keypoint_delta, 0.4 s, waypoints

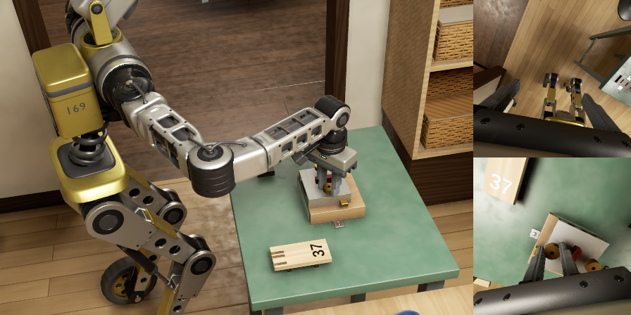R 138 967 1027, 0 100 0, -72 0 69, 25. L -169 737 1611, 0 100 0, 43 0 -90, 110. Camera 1873, -5 64 76, 100 7 0

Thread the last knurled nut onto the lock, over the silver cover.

R500501500466500511535500489 L500500500501500500500500500
